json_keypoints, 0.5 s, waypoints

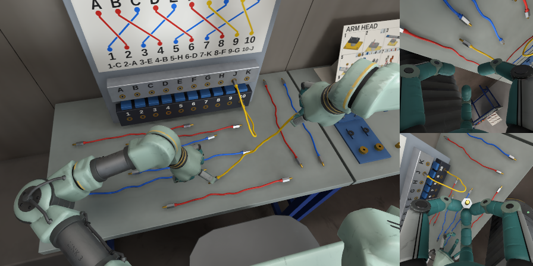R 406 -196 1211, 49 -14 -86, -87 1 -50, 6, tips 0 -16 134, 9 9 130, -4 2 129. L 394 65 1003, 7 -45 -89, 92 -32 24, 42, tips 0 29 133, 25 -14 132, -25 -15 133. Base. Camera 74 168 1698, 55 -16 -82, -23 -97 3
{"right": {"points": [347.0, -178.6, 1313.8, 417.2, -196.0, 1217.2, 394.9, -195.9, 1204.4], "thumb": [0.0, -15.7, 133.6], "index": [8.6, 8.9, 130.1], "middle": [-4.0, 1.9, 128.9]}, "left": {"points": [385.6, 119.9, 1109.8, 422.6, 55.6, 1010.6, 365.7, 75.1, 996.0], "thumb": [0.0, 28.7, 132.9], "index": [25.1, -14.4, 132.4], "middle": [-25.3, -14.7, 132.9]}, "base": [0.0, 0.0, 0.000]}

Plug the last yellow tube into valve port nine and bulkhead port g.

{"right": {"points": [349.3, -120.7, 1341.8, 417.0, -138.1, 1243.8, 399.7, -138.0, 1233.9], "thumb": [0.0, -11.5, 130.9], "index": [6.6, 2.9, 128.1], "middle": [-3.2, 2.1, 128.5]}, "left": {"points": [385.9, 120.2, 1109.6, 423.1, 55.8, 1010.4, 365.8, 75.4, 995.7], "thumb": [0.0, 28.6, 133.3], "index": [25.1, -14.4, 132.3], "middle": [-25.2, -14.7, 132.9]}, "base": [-0.1, 0.2, 0.000]}
